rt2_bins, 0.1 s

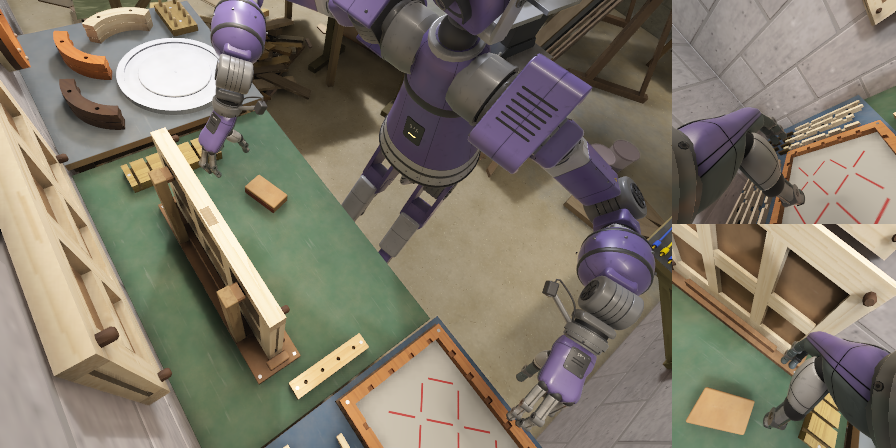R 362 -291 158, -25 9 -96, 97 -3 -25, 78, tips 15 1 125, 24 93 126, 6 93 125, -10 40 66. L 333 507 252, 37 6 -93, -91 -17 -37, 80, tips 15 0 124, 24 -94 125, 6 -95 125, -10 -40 66. Base. Camera 692 249 927, -45 -26 -85, -70 70 15

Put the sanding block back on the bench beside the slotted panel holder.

0 119 135 114 135 119 134 49 128 128 128 128 128 128 128 128 128 128 128 128 128 128 128 128 128 128 41 128 128 128 128 128 128 128 128 128 128 128 128 128 128 128
